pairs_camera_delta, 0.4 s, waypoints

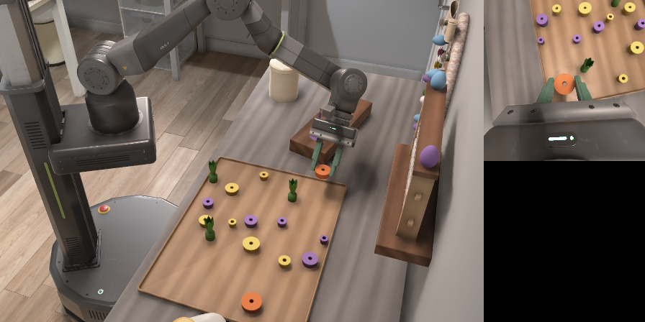R 208 20 1272, -26 95 14, -88 -30 37, 39. Base. Camera 934, -1 -77 -64

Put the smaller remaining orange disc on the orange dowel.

position x=+21 y=-91 z=+42 rotation rx=-0.5 ry=-19.1 rz=-16.4 grip=-10 | base forward=+0 left=+0 turn_left=+0.0
